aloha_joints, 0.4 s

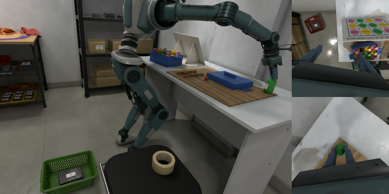R joints 97 64 -121 60 -89 50 38, 552 -603 857, 33 -24 -91, -61 -79 -1, 25. L joints 136 51 -125 83 -64 96 10, 482 351 1108, 1 0 -100, -26 -97 0, 110. Torso joints 355. Base. Camera -477 -1136 1119, 40 81 -43, 91 -41 7
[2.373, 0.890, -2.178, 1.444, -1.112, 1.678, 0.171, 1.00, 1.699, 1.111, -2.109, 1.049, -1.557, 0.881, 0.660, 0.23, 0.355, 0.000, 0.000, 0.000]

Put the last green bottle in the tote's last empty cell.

[2.374, 0.892, -2.178, 1.445, -1.112, 1.678, 0.171, 1.00, 1.739, 1.124, -2.100, 1.064, -1.565, 0.924, 0.653, 0.15, 0.355, 0.000, 0.000, 0.000]
